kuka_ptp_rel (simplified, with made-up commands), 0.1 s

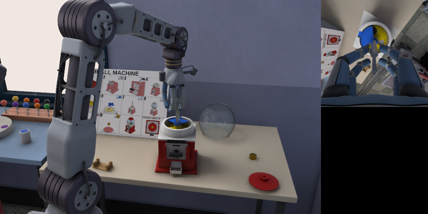R joints 25 11 101 0 69 123, 752 -207 252, 0 0 -100, -85 -53 1, 22, tips 18 -19 146, 18 19 147, -18 18 147, -18 -18 146. Torso joints 271. Base. Camera -308 -373 728, 89 18 -41, 19 -98 -1

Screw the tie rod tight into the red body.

PTP_REL {A1 0.47, A2 -0.03, A3 0.03, A4 0.21, A5 0.08, A6 -11.49}
GRIP(22.0)
